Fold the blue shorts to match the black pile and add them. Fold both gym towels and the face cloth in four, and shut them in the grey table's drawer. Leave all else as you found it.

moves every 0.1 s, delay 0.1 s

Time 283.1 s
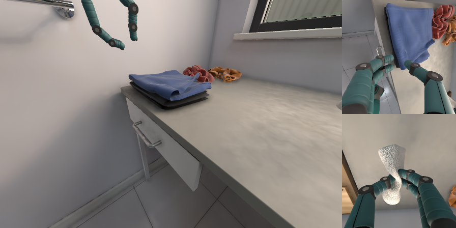C531 R595494298499600501437498578003t500485645i512505646m488506646e627428230 L473496335530589536583457537023t500520645i512481647m488481646e385449288 E514532

R513500489500504500500e504500486 B495497523
R511500490500504500500 B495497523
R511500490500504500500 B495497522
R512500489500504500500 B495498521
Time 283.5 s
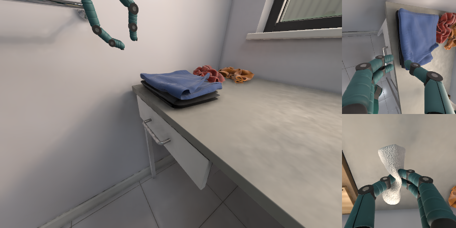C532 R599496294499600501442498582003t500485645i512505646m488506646e628430224 L471498335529589536583457537023t500520645i512481647m488481646e384450287 E514532

R512500489500504500500 B496498520
R511500490500504500500 B496497520
R510500490499504500500 B496497520
R510500490499504500500 B496497519
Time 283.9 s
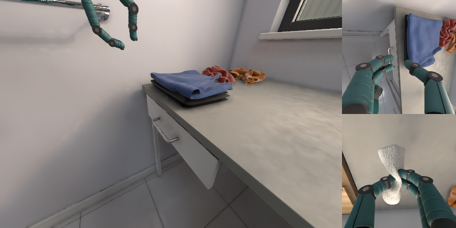C531 R604494290499600502447498585003t500485645i512505646m488506646e630430218 L471496335529589536582457537023t500520645i512481647m488481646e383448287 E514532

R509500490500504500500 B496498518
R509500491500503500500 B496498518
R508500491500503500500 B496498517
R508500491500503500500 B497498516
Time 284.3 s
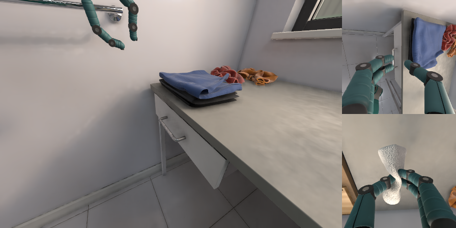C532 R610495286499600501452498588003t500485645i512505646m488506646e633433213 L473497335529589536583458537023t500520645i512481647m488481646e385449288 E514532

R508500491500503500500 B497498515
R507500492500503500500 B497498515
R506500492500503500500 B497498514
R506500493500502500500 B497498513
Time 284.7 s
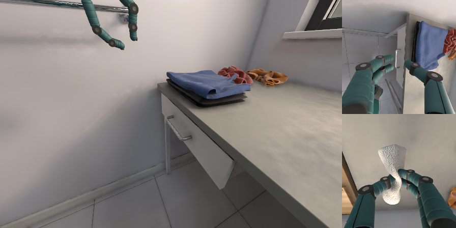C532 R610495282499600501457498590003t500485645i512505646m488506646e630435209 L470497336530589536583458537023t500520645i512481647m488481646e382449290 E514532

R506500493500502500500 B497498512
R505500494500502500500 B498499511
R504500494500502500500 B498499510
R503500495500502500500 B498499509
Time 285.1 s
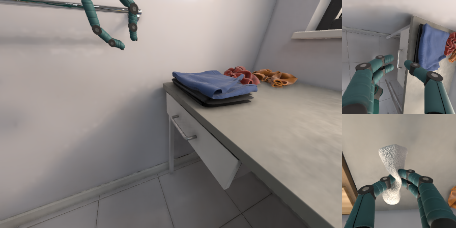C531 R614496280499600502460498592003t500485645i512505646m488506646e631437206 L471498337530589536583458537023t500520645i512481647m488481646e383450290 E514532

R503500495 B498499508
R504500496500501500500 B499499507
R503500496 B499499506
R502500497500501500500 B499499506
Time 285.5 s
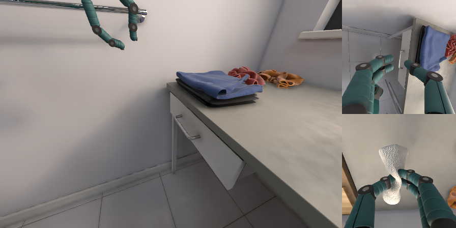C531 R615496278499600502462498592003t500485645i512505646m488506646e632438204 L471498337530589536583458537023t500520645i512481647m488481646e383450290 E514532

R502500497500501500500 B499499505
B499500503
R501500499500501499500 B499500502
R501500499
